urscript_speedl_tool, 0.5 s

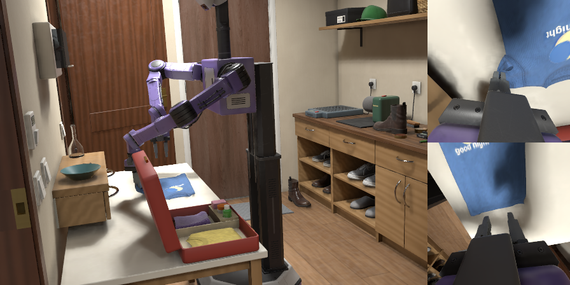R -293 487 2190, 0 100 -1, -98 0 -18, 39. L -376 568 1955, 1 100 0, 96 -1 -28, 3. Base. Camera 619, -1 20 98, 100 7 0

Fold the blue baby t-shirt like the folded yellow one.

speedl(in_tool([0.000, 0.000, 0.000, 0.00, 0.00, 0.00]), a=5) # right
rq_move(150) # right
speedl(in_tool([-0.002, -0.005, 0.006, -0.01, 0.00, -0.04]), a=5) # left
rq_move(246) # left
set_base([0.000, 0.000, 0.000])
